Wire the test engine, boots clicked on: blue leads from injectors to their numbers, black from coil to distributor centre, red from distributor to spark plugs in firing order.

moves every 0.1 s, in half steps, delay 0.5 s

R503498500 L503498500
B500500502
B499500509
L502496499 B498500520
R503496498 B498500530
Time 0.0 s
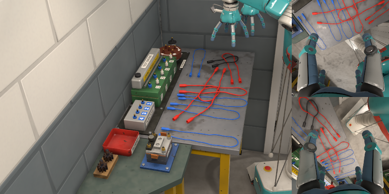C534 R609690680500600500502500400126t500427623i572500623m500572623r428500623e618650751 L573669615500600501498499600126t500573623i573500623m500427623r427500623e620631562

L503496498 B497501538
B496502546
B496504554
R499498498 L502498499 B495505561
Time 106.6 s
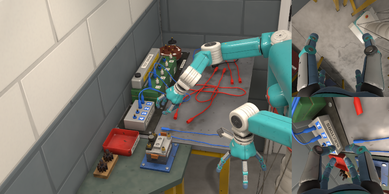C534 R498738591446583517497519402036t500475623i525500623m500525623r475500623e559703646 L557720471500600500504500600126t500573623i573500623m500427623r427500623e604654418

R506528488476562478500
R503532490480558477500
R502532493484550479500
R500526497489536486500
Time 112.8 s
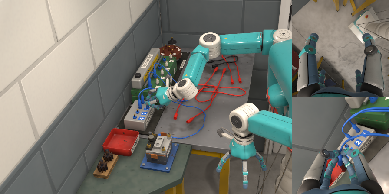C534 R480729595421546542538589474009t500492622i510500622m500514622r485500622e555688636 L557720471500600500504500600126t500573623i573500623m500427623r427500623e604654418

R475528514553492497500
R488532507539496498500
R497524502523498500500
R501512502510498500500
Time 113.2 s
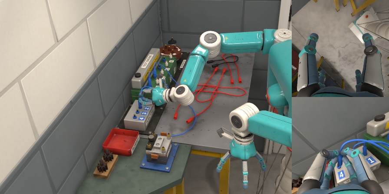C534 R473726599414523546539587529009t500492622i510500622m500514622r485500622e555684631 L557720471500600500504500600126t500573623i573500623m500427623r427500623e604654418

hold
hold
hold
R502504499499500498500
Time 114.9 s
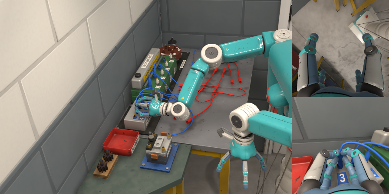C534 R468739602412507547538569562009t500492622i510500622m500514622r486500622e555695622 L557720471500600500504500600126t500573623i573500623m500427623r427500623e604654418

R503528500
R503536500
R501538502
R503540500502500499500
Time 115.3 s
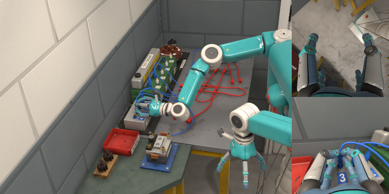C534 R468739602412507547538569562009t500492622i510500622m500514622r486500622e555696622 L557720471500600500504500600126t500573623i573500623m500427623r427500623e604654418

R502536499503500500500
R503518500499498496500
R501500502497498490500e495476506
R500494500
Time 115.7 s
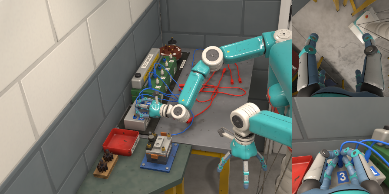C534 R468740602412505547536570562009t500492622i510500622m500514622r486500622e555698621 L558720471500600501504499600126t500573623i573500623m500427623r427500623e604654418

R500490500
hold
hold
hold
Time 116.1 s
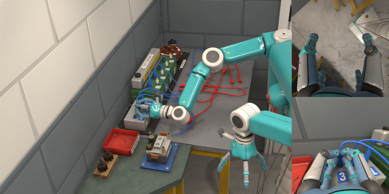C534 R468740602412502547535570563008t500492622i509500622m500514622r486500622e556699620 L557720471500600500504500600126t500573623i573500623m500427623r427500623e604654418

R501492502
Rt500514491i477500483m500474482r524500483
R501494502t500501497i491500493m500487492r512500492
Rt500487502i509500500m500504499r496500499
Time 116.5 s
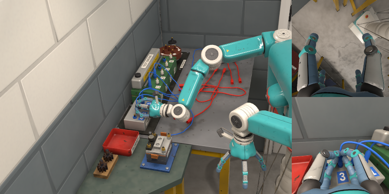C534 R468740602412505547537569562007t500494620i509500621m500514622r486500622e555696621 L557720471500600500504500600126t500573623i573500623m500427623r427500623e604654418

R503494500t500482503i516500502m500511501r490500501
R509490496t500481504i518500502m500512501r489500502
R520490490t500490502i513500502r491500502
R534484482496500498500t500497501i505500501m500503501r496500501
R551476474490500500500r499500500
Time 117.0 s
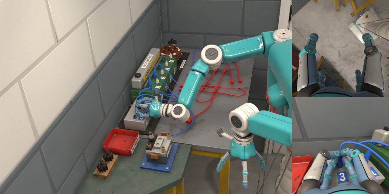C534 R468740602412505547537569562007t500494620i509500621m500514622r485500622e555696621 L557720471500600500504500600126t500573623i573500623m500427623r427500623e604654418

R557474469474502499500t500501500i499500500m500499500r501500500
R549480472452504496500
R539486475436506496500
R531492479429510496500
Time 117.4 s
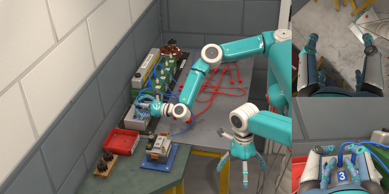C534 R469738601412505547537569562037t500475623i525500623m500525623r475500623e555694622 L557720471500600500504500600126t500573623i573500623m500427623r427500623e604654418

R527496479428516494500
R523496480428520492500
R520500480430522490500
R518500481432526489500
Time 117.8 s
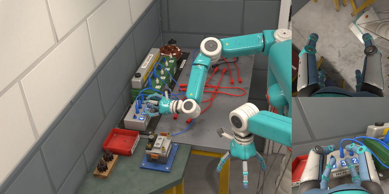C534 R480734595412516545539580547036t500475624i525500623m500525623r475500623e554688626 L557720471500600501504499600126t500573623i573500623m500427623r427500623e604654418

R518502484433530488500
R518504484435532487500
R517506482438536484500
R515506484439540483500
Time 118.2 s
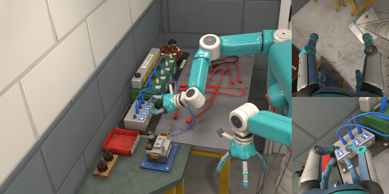C534 R486734590418543539544589495036t500475623i525500623m500525623r475500623e555689634 L557720471500600500504500600126t500573623i573500623m500427623r427500623e604654418

R512508483443542481500e503522500
R512510486446544478500
R512512486447546477500
R512516486451550475500
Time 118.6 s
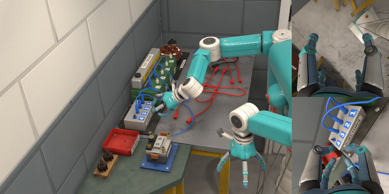C534 R490736586430567527545569443036t500475623i525500623m500525623r475500623e556695638 L557720471500600500504500600126t500573623i573500623m500427623r427500623e604654418

R509518486453550471500
R508518487456552468500
R509522488462552466500
R507526490465552464500
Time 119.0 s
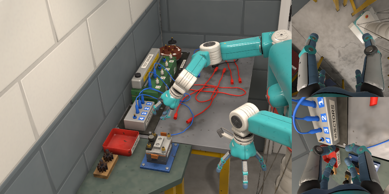C534 R493739582448584512528530409036t500475623i525500623m500525623r475500623e557700638 L557720471500600500504500600126t500573623i573500623m500427623r427500623e604654418

R506530491469550466500
R502532493475546467500
R501530494481536472500
R502522496488522481500
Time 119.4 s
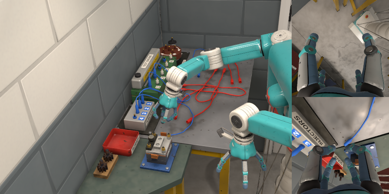C534 R495743578469595495492492401036t500475623i525500623m500525623r475500623e558706636 L557720471500600500504500600126t500573623i573500623m500427623r427500623e604654418

R503512498494512492500
hold
R500498500500500500500
hold
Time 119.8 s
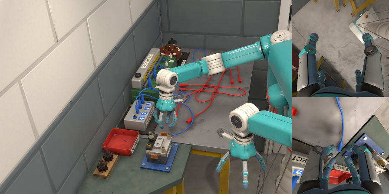C534 R497750576491597480452478415036t500475623i525500623m500525623r475500623e558711631 L557720471500600500504500600126t500573623i573500623m500427623r427500623e604654418

hold
hold
R502510499
R500522497500502500500
